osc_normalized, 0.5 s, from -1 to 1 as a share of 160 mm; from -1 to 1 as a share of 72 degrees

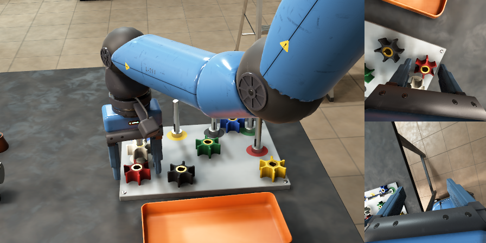R 583 -37 171, 32 11 -94, -25 -95 -20, 94. L 514 438 35, 0 0 -100, -1 100 0, 62. Camera -226 497 571, 84 -16 -52, -21 -98 -3

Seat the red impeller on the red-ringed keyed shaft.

[0.000, 0.000, 0.000, 0.000, 0.000, 0.000, -1.00, 0.004, 0.000, -0.045, 0.000, 0.000, 0.000, -0.31]
